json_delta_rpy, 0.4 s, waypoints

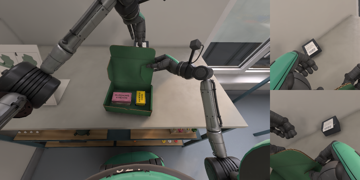R 509 -118 972, 19 92 -34, 96 -24 -12, 1, tips 14 38 123, 17 54 124, 4 55 124, -13 54 121, -28 54 110. L 558 -84 1051, -4 -17 -99, -97 25 -1, 40, tips 14 -22 123, 21 -78 125, 4 -78 125, -12 -78 122, -28 -80 110. Base. Head -6 46. Camera 135 -9 1282, 60 -7 -80, -10 -99 1

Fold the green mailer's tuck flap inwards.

{"right": {"position": {"x": 1.4, "y": -0.5, "z": -1.2}, "rotation": {"roll": -0.1, "pitch": 0.3, "yaw": -0.1}, "grip": 0.00, "thumb": {"thumb_x": 5.0, "thumb_y": 32.7, "thumb_z": -17.0}, "index": {"index_x": 3.3, "index_y": -18.3, "index_z": -8.6}, "middle": {"middle_x": 0.4, "middle_y": -6.8, "middle_z": -3.8}, "ring": {"ring_x": 0.3, "ring_y": -2.2, "ring_z": -0.9}, "little": {"little_x": 1.0, "little_y": -2.0, "little_z": -1.0}}, "left": {"position": {"x": -51.9, "y": 8.4, "z": -17.6}, "rotation": {"roll": 0.7, "pitch": 2.5, "yaw": -0.7}, "grip": 0.53, "thumb": {"thumb_x": 0.7, "thumb_y": 11.2, "thumb_z": 1.2}, "index": {"index_x": 0.0, "index_y": -0.3, "index_z": -0.1}, "middle": {"middle_x": 0.0, "middle_y": -0.8, "middle_z": -0.2}, "ring": {"ring_x": 0.0, "ring_y": -0.5, "ring_z": -0.1}, "little": {"little_x": 0.0, "little_y": -0.3, "little_z": 0.1}}, "base": {"forward": 0.1, "left": -0.2, "turn_left": 0.0}, "head": {"pan": 0.2, "tilt": 0.0}}
